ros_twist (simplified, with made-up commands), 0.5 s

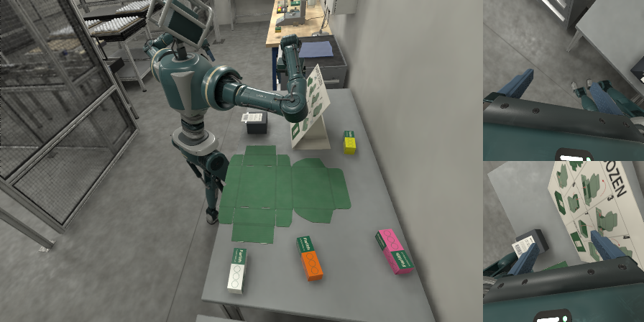R 380 -323 1180, 34 16 -93, 43 -90 0, 100. L 397 307 1178, 29 -12 -95, -42 -91 -1, 110. Base. Camera -500 -935 1701, 46 56 -69, 70 -71 -11

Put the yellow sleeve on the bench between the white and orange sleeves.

right_twist: {linear: {x: -0.139, y: -0.213, z: -0.001}, angular: {x: 0.03, y: -0.05, z: 0.04}}
right_gripper: {position: 0.078}
left_twist: {linear: {x: 0.000, y: 0.000, z: 0.000}, angular: {x: 0.00, y: 0.00, z: 0.00}}
left_gripper: {position: 0.110}
cmd_vel: {linear: {x: 0.000, y: 0.000}, angular: {z: 0.000}}
